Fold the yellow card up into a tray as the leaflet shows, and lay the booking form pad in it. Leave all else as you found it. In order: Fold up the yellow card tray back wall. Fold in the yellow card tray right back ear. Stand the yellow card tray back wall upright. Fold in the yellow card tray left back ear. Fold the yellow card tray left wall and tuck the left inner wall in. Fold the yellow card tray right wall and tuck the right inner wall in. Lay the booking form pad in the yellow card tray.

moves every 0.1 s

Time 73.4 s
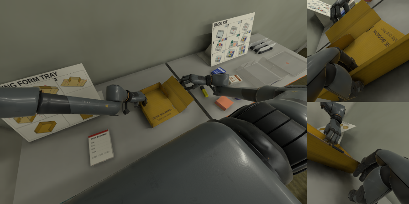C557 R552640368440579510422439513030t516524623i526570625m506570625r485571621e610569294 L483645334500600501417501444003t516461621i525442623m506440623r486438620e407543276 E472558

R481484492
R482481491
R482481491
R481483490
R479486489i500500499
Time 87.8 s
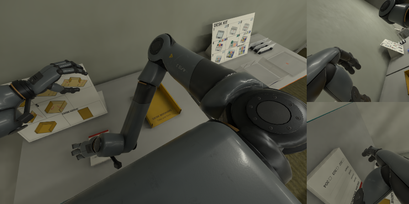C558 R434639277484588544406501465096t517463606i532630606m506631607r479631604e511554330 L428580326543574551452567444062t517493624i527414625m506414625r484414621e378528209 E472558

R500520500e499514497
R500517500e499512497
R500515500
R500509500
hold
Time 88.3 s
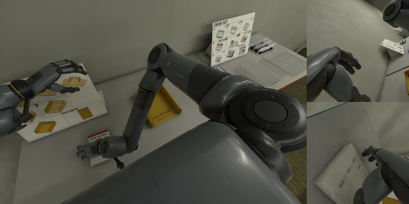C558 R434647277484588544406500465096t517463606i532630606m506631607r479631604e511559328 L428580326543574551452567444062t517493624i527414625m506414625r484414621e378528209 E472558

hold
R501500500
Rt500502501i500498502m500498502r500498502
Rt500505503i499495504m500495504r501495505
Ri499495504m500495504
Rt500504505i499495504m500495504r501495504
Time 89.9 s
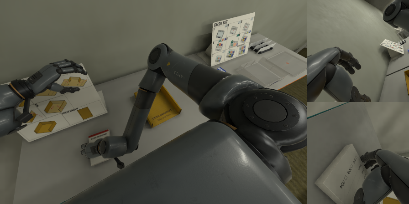C558 R434647277484588544406500465096t517476617i530612620m506610623r482611619e511559328 L428580326543574551452567444062t517493624i527414625m506414625r484414621e378528209 E472558

Rt500503501i500500499m500495502r500497502
Rt500504502i500501499m500495501r500496502
Rt500504502m500495501r501495501
Rt500504502i500501500m500501500r500495501
Rt500507504i500501500m500502500r501494500
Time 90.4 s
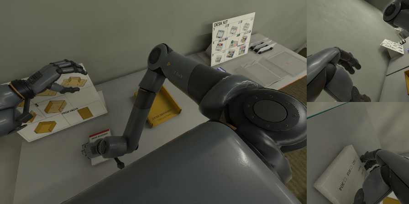C558 R434647277484588544406500465096t517482619i530613620m506607624r482604621e511559328 L428580326543574551452567444062t517493624i527414625m506414625r484414621e378528209 E472558

Rr500495500
Rt500506503r500495500
Rt500504501i500497501m500499500r500504500
Rt500516504i499490504m500495501
Rt501532504i499483505m500490501
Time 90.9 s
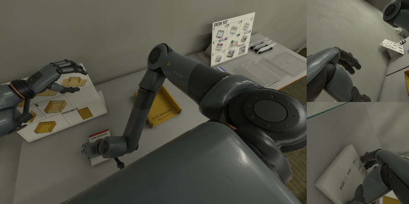C558 R434647277484588544406501465096t516487621i529610621m506607624r482604621e511559328 L428580326543574551452567444062t517493624i527414625m506414625r484414621e378528209 E472558

Rt502543504i499478505m500486502r500501500
Ri499479505m500485502
Rt502542503i498477506m500481501r500497500
Ri498477506
Ri498476506
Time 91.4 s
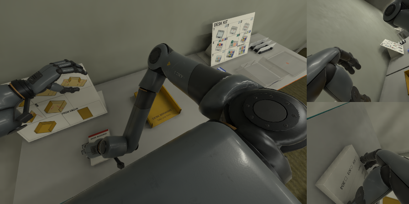C558 R434647277484588544406500465096t515490623i529609622m506607624r482602621e511559328 L428580326543574551452567444062t517493624i527414625m506414625r484414621e378528209 E472558

hold
R500496500
R500489501t504543503i498477505
R500479501
R500471500e500478504
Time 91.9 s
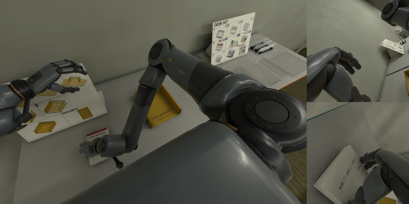C558 R434641277484588544406500465096t515490623i529608622m506607624r482602621e512556329 L428580326543574551452567444062t517493624i527414625m506414625r484414621e378528209 E472558

R500467499e500475504
R500467499e502476504
R500472500e502479503
R500478500t505543503i498478505e502484502
R500488500e501491501
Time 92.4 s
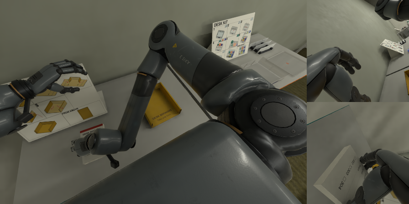C558 R434626277484588544406500465096t516490623i529608622m506607624r482602621e513545331 L428580326543574551452567444062t517493624i527414625m506414625r484414621e378528209 E472558

R500495499e500497500
Re500500500
hold
hold
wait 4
R511498509500499500500
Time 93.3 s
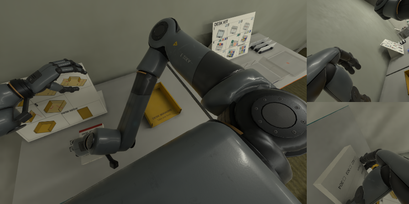C558 R434625277484588544406500465096t517490623i529608622m506607624r482602621e513544331 L428579326543574551452567444062t517493624i527414625m506414625r484414621e378528209 E472558

R523498520e528491512
R535499531500498500500e545487517
R543499538500498500500e559488516
R546498541500498500500t502543503i499479505m499481501e568485512 L502500501
R546498541500498500500e571484504
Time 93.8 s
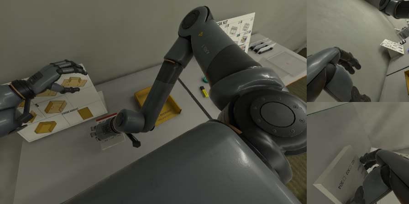C558 R453626294482588543408500461096t517490623i529608622m506607624r482602621e539539338 L428580326543574551452567444062t517493624i527414625m506414625r484414621e378528209 E472558

R545499541500498500500e573484496
R544499540500498500500e570486487
R545499541e569487479 L500500499
R545499542500498500500e565488472 L500500499
R545499542
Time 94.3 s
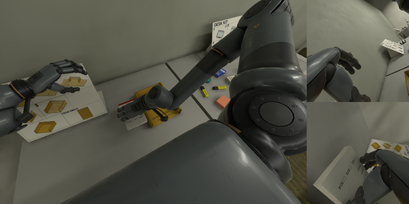C558 R478625316479588543410499457096t516490623i529608622m506607624r482602621e578531330 L428580326543574551452567444062t517493624i527414625m506414625r484414621e378528209 E472558

R545499542500498499500
R544499542500498499500
R543500541500498500500
R539508537
R532518530500499499500
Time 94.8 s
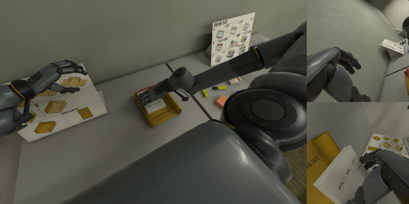C558 R502626338478588542411500454096t516490623i529608622m506607624r482602621e600530312 L428580326543574551452567444062t517493624i527414625m506414625r484414621e378528209 E472558

R518527517
R506533506
R500534501
R499529499
R500520499
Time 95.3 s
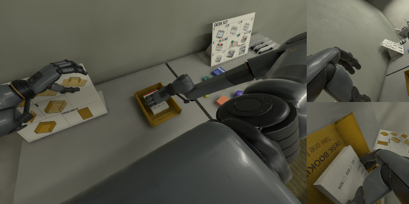C558 R507643342479589541412500453096t516490623i529608622m506607624r482602621e601542313 L428580326543574551452567444062t517493624i527414625m506414625r484414621e378528209 E472558

R501512499t503542503i499479505m499480502
R500505499i499479505m499480502
Ri499479505m499480501
Ri499480505m499480501 L500500500
hold
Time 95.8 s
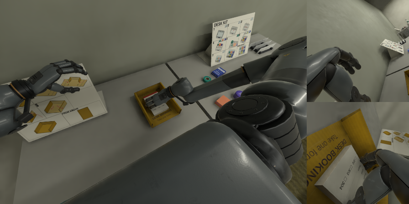C558 R507646342479589541412501453096t515490623i529608622m506607625r482602621e601545314 L428580326543574551452567444062t517493624i527414625m506414625r484414621e378528209 E472558

R500500500t503532504i499485504m499485501
Rt501510503i500495502m500495501
Rt500499500i500501500m500501500r500501500
Ri500501499m500501499r500502500
Rt500499500i500500499m500502499r500503500
Rt500499500i500501499m500502499r500503500
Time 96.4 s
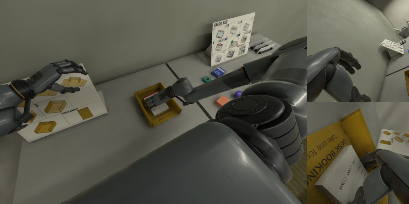C558 R507646342479589541412500453096t515487622i530611621m506609624r482603621e601546314 L428580326543574551452567444062t517493624i527414625m506414625r484414621e378528209 E472558

Rt500494496i501506496m500506496r499507498
Rt501489494i501509494m500508494r499511495
Ri501506496r499510495
Rt501495498i500502499m500503498r499507496
Ri500498502
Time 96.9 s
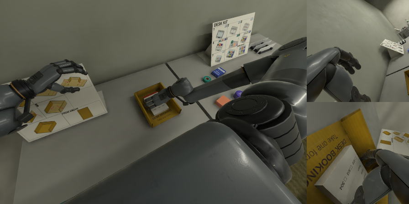C558 R507646342479588541412500453096t516476617i530618616m506617618r481616616e601546314 L428580326543574551452567444062t517493624i527414625m506414625r484414621e378528209 E472558

hold
Rt501500499
hold
R500498500
R500493500
